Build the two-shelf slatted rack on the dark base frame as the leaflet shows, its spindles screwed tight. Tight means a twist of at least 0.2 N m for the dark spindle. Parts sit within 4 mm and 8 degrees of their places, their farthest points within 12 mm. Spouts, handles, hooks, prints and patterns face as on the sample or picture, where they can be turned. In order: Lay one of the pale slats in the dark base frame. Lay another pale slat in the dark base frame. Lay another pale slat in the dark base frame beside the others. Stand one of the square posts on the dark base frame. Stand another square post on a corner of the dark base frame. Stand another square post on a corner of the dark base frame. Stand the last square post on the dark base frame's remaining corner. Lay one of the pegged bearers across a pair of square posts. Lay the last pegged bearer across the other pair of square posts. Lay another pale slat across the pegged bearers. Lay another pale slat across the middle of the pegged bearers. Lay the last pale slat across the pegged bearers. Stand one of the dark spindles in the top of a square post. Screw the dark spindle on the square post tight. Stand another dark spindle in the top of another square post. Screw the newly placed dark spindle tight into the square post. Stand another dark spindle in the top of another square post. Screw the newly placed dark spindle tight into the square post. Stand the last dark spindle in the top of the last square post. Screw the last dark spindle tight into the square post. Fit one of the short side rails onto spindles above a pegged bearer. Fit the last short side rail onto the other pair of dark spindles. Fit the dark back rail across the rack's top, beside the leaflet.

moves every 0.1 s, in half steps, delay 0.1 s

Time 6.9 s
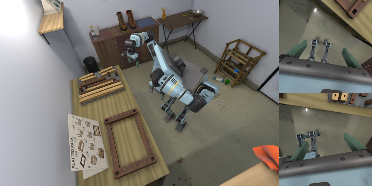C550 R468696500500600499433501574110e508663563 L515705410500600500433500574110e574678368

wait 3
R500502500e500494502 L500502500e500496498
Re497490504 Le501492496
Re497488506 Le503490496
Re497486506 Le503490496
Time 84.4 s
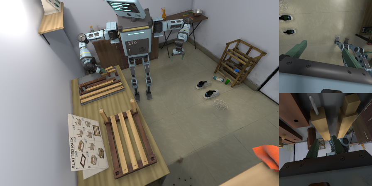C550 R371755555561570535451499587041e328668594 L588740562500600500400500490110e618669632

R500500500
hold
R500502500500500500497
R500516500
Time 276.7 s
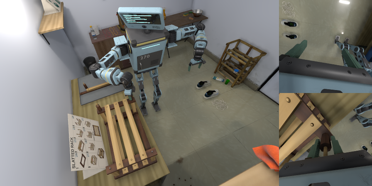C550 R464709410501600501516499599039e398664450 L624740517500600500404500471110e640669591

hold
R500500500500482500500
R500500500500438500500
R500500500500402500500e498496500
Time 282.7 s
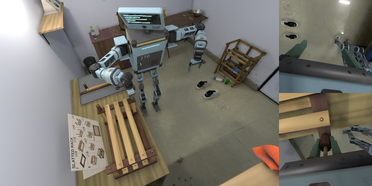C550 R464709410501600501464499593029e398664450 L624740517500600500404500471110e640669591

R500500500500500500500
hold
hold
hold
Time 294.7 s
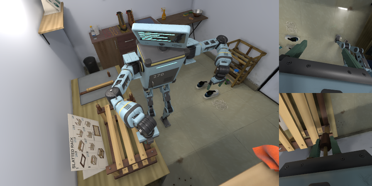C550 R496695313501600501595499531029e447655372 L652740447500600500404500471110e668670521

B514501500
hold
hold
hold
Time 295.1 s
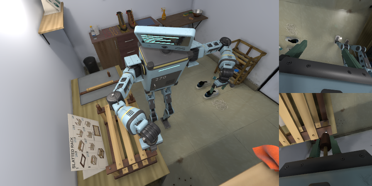C550 R499695307501600501595499531029e450655365 L654740440500600500404500471110e670670515

hold
hold
hold
hold
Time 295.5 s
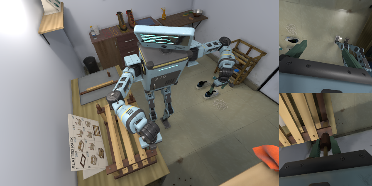C550 R499694307501600500595499531029e450655365 L654740441500600500404500471110e670670515

hold
R502514498
R505528495
R505536495
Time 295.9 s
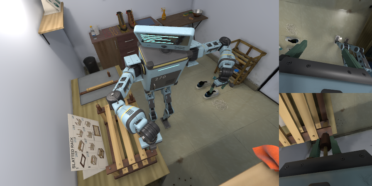C550 R499695307501600500595499531029e450655365 L654740441500600500404500471110e670670515

R505532497
R502530498
R500526498
R500522500
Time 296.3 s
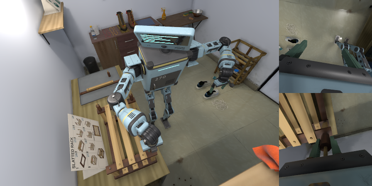C550 R499703307501600500595499531029e450660365 L654740441500600500404500471110e670670515

R500518500
R500516500
R500518500
R500512500
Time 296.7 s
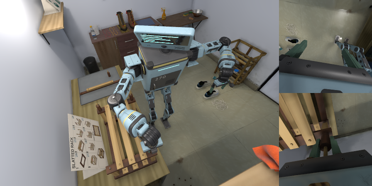C550 R500707307501600500595499531029e450661365 L654740441500600500404500471110e670670515

hold
hold
R500504500500546500500
R500504500500594500500e498498500
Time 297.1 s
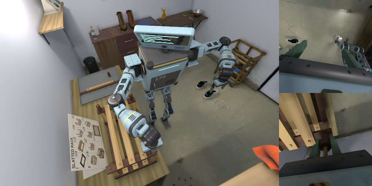C550 R500708307501600500596499528029e450662365 L654740441500600500404500471110e670670515

R500504500500612500500
R498504500500614500500
R498504500500614500500e500500500
R498504500500614500500
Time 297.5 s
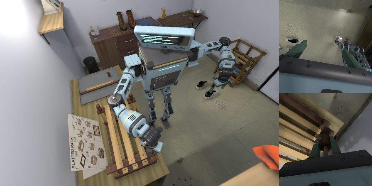C550 R500708307501600500586499448029e449662365 L654740441500600500404500471110e670670515

R498504500500614500500
R498504500500616500500e502500498
R498504500502616500500
R498504500502614500500
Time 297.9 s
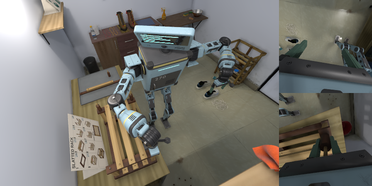C550 R500708306501600500518500402029e450662365 L654740441500600500404500471110e670670515

R500504500500614500500e500500500
R500504502500614500500
R500504502502614500500
R500504502502614498500e500500500
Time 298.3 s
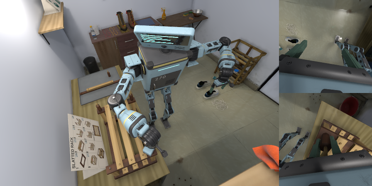C550 R500708306501600500430501428029e450662365 L654740441500600500404500471110e670670515

R500504502500614498500
R500504502502614500500
R500504500502614498500
R500504500500614498500e498500500
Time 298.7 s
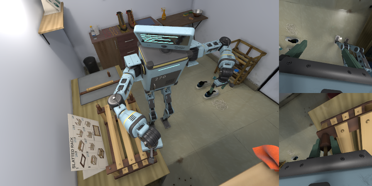C550 R499708306501600500400501494029e450662365 L654740441500600500404500471110e670669515

R500504502500614498500
R500504502500612498500
R502504500500612498500e498500500
R502504500500614498500
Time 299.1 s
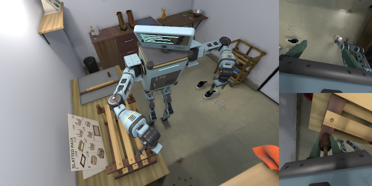C550 R499708306501600500437500578029e450662365 L654740441500600500404500471110e670670515

R502504500500614498500
R502504500500614498500
R500504500500614500500e500498500
R500504500500606500500
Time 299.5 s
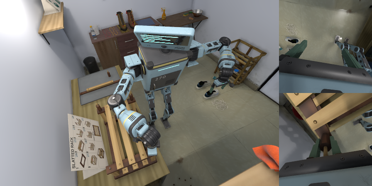C550 R499708307501600500517499599029e450662365 L654739441500600500404500471110e670670515

R500504500500568500500
R500504500500524500500
hold
hold
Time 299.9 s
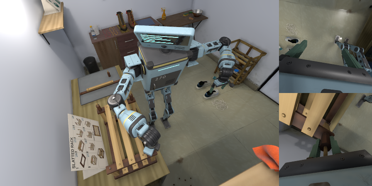C550 R499708307501600500545499589029e449662365 L654740441500600500404500471110e670670515

R500500500
hold
hold
hold
R500500500500500500510
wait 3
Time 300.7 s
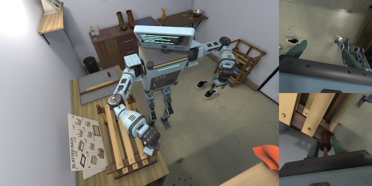C550 R499708307501600500545499589039e449662365 L654740441500600500404500471110e670670515

R500502500500482500500
R500504500500440500500
R500504500500404500500
R500502500500388500500
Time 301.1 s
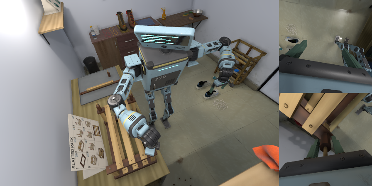C550 R499708307501600500517499599039e449663365 L654740441500600500404500471110e670670515

R500500500500386500500e500494500
R500500500500388500500
R500500500500388500500
R500502500500388500500
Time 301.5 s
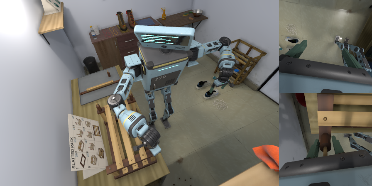C550 R499708307501600501438500578039e449662365 L654740441500600500404500471110e670670515

R500500500500388500500e500496500
R500500500500386502500
R500500500500386500500
R502500500500386500500
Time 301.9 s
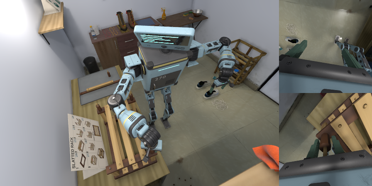C550 R499708307501600501400501505039e450662365 L654740441500600500404500471110e670670515

R500500500500388500500e500496500
R500500500500388500500
R500500500500388500500
R500500500498386500500
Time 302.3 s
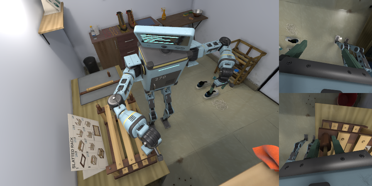C550 R499708307501600501430502429039e450662365 L654740441500600500404500471110e670670515

R500500500498386500500e498494502
R498500500500388502500
R500500500500388502500
R500504500500386500500
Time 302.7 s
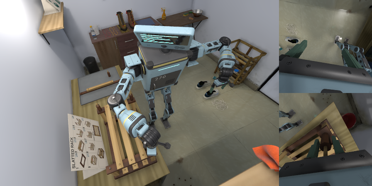C550 R499708307501600500507500400039e449662365 L654739441500600500404500471110e670669515

R500500498500386500500e498496500
R500500500500386500500
R500500500500388500500
R500498500500388500500
